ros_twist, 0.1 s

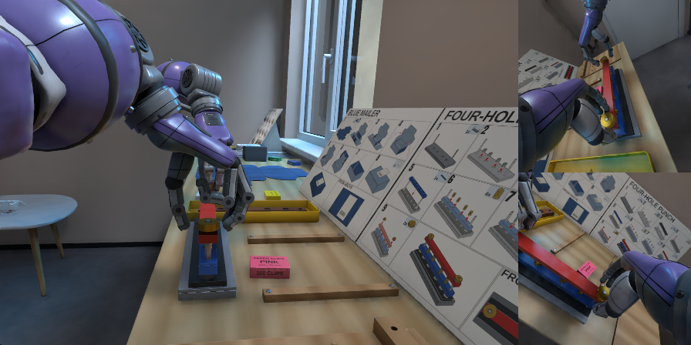R 457 -112 106, 0 1 -100, 100 4 0, 41, tips 15 18 125, 23 75 126, 6 74 125, -10 41 65. L 464 113 106, 0 0 -100, -26 97 0, 41, tips 16 -19 124, 24 -75 126, 6 -75 125, -10 -40 65. Base. Camera 448 -521 247, 18 97 -19, 98 -18 4

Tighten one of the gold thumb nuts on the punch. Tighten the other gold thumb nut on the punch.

right_twist: {linear: {x: 0.002, y: -0.006, z: 0.000}, angular: {x: 0.00, y: 0.00, z: 0.53}}
right_gripper: {position: 0.041}
right_thumb: {thumb_x: 0.000, thumb_y: 0.000, thumb_z: 0.000}
right_index: {index_x: 0.000, index_y: 0.000, index_z: 0.000}
right_middle: {middle_x: 0.000, middle_y: 0.000, middle_z: 0.000}
right_ring: {ring_x: 0.000, ring_y: 0.000, ring_z: 0.000}
left_twist: {linear: {x: -0.006, y: -0.007, z: 0.000}, angular: {x: 0.00, y: 0.00, z: 0.61}}
left_gripper: {position: 0.041}
left_thumb: {thumb_x: 0.000, thumb_y: 0.000, thumb_z: 0.000}
left_index: {index_x: 0.000, index_y: 0.000, index_z: 0.000}
left_middle: {middle_x: 0.000, middle_y: 0.000, middle_z: 0.000}
left_ring: {ring_x: 0.000, ring_y: 0.000, ring_z: 0.000}
cmd_vel: {linear: {x: 0.000, y: 0.000}, angular: {z: 0.00}}
